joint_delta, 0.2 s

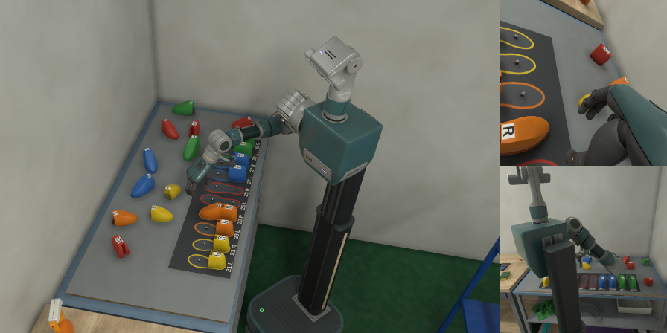R joints -38 30 28 123 45 -57 -13, 319 -365 125, 1 -4 -100, 99 11 1, 54, tips 15 12 124, 24 81 125, 6 81 126, -10 41 66, -22 39 59. Torso joints 903. Base. Camera 1032 780 1519, -47 -56 -68, -80 59 7

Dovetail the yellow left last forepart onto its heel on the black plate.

R537472507490436474573501t500500500i500500500m500501500r500500500l500500500
